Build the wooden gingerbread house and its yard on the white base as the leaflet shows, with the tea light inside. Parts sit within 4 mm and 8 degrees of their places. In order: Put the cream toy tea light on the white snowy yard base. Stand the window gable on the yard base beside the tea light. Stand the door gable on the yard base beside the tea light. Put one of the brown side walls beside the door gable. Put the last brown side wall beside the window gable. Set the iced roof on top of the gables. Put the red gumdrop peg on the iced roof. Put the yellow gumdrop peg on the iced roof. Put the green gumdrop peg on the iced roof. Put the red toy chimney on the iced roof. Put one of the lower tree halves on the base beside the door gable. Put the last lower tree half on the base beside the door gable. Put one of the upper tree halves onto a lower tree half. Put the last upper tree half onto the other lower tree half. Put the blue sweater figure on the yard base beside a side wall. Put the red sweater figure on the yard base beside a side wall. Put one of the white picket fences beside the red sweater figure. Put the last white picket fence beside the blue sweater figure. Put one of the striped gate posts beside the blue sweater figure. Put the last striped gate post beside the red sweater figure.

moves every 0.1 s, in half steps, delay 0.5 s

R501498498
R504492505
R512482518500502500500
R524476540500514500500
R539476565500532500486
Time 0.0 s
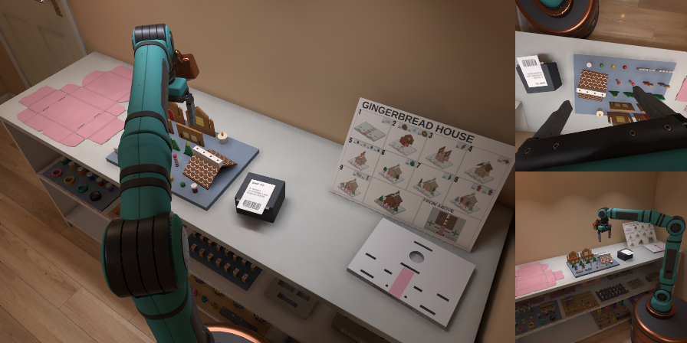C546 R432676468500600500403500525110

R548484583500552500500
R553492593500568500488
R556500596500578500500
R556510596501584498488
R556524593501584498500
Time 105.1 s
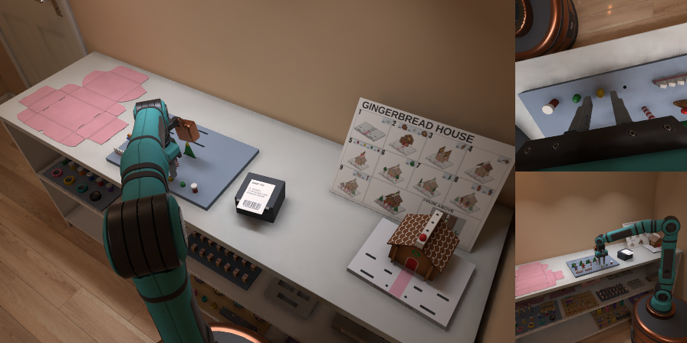C546 R418730469500600500416500554033

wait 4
R502512497
R502524497
R501534498
R501532498
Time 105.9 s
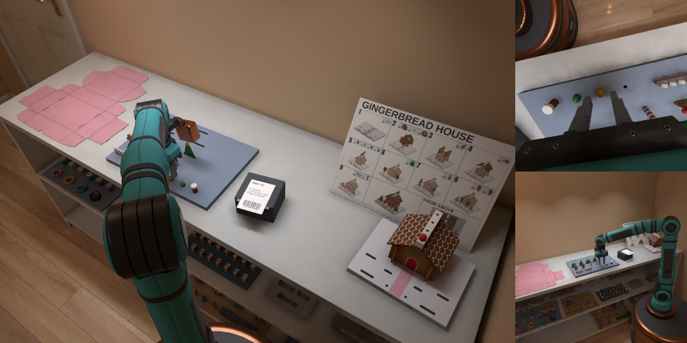C546 R418731469500600500416500554033

R501522498
hold
hold
R499498497500500500467
hold
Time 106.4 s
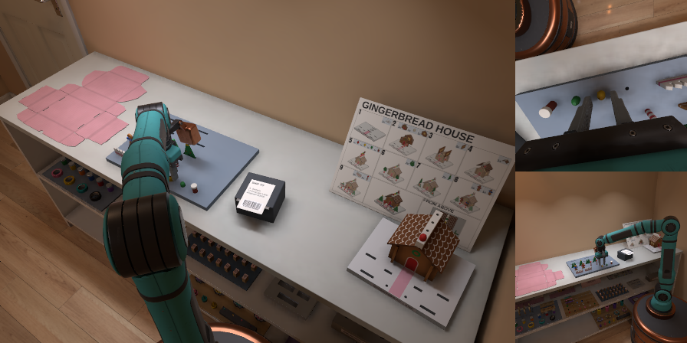C546 R418734469500600500416500554033

hold
hold
hold
hold
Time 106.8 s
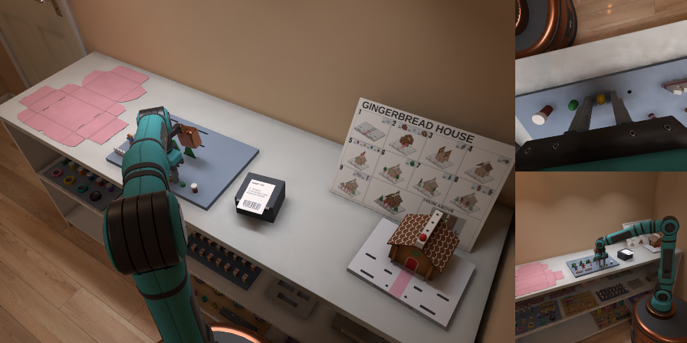C546 R418737469500600500416500554033

R501482498
R501462498
R504432498
R508408496
R521382490
R537364481
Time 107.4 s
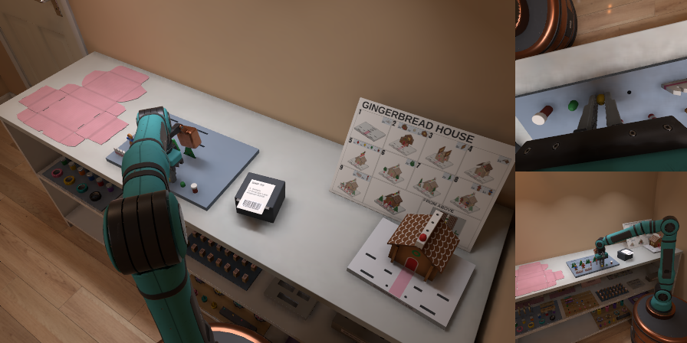C546 R418737469500600500416500554014

R561360471
R582366461500502500500
R603386451
R620404443
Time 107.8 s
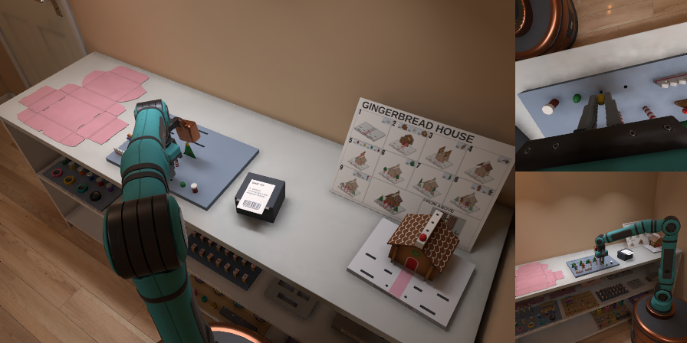C546 R418727469500600500416500554014

R635424436501502498500
R642442432499504497500
R648458431
R651472430
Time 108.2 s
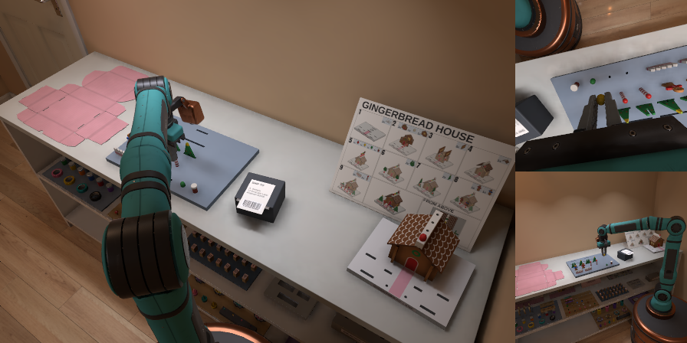C546 R428705465500600500416500554014

R653484430499502497500
R655490428
R655496428499504497500
R655498428
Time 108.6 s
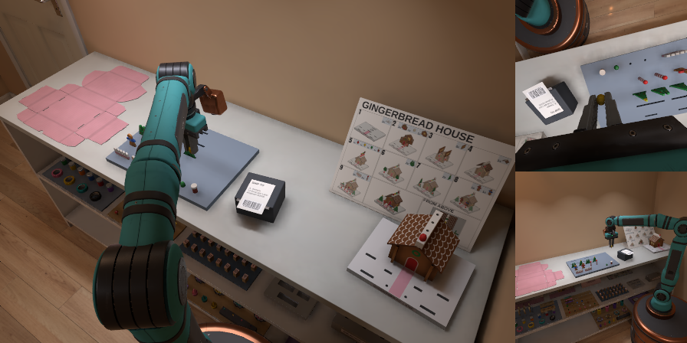C546 R449693455499600501417499555014

R655500428
R655500428498502499500
R655500428
R653500430499504497500
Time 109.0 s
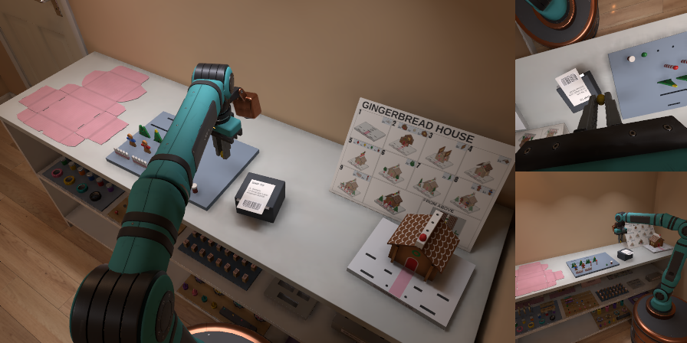C546 R470690445499600500417499556014

R655502428
R655502428499504497500
R655502428
R655500428
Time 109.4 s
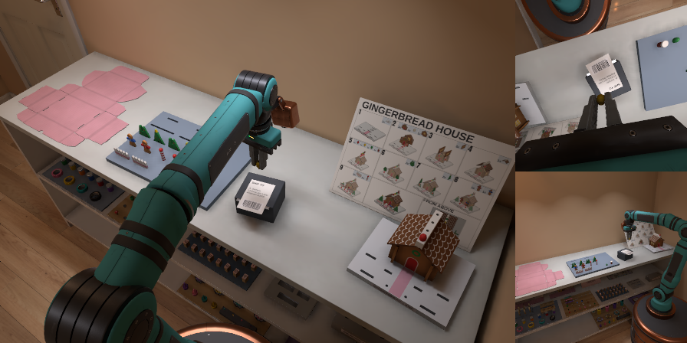C546 R497690433499600500418499558014

R655500428499502497500
R655502428
R655502428499504497500
R655504428
